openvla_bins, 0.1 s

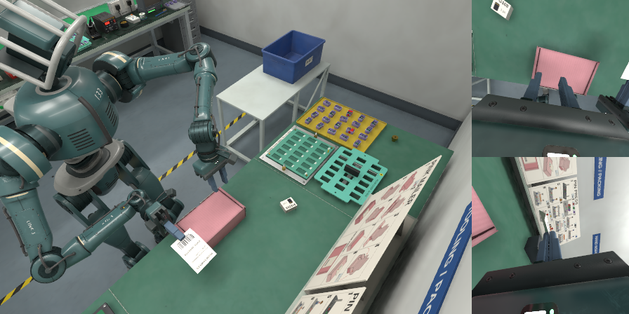R -163 237 860, 75 45 -49, -7 -68 -73, 0. L -53 87 943, 20 75 63, -69 57 -45, 35. Base. Camera 1755, -6 -67 -74

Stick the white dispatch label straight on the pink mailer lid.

130 117 143 128 129 128 0 128 128 128 128 128 128 80 128 128 128
